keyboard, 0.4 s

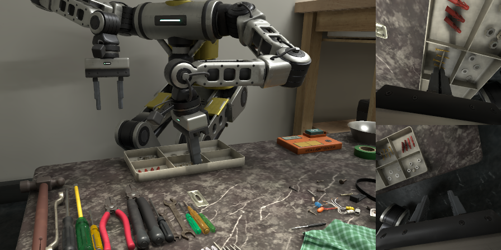R -206 190 865, 4 99 -16, -97 0 -25, 45. L 20 295 752, 18 98 7, -37 0 93, 2. Camera 739, 0 27 96, 100 0 0

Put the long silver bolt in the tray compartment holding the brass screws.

L> z11
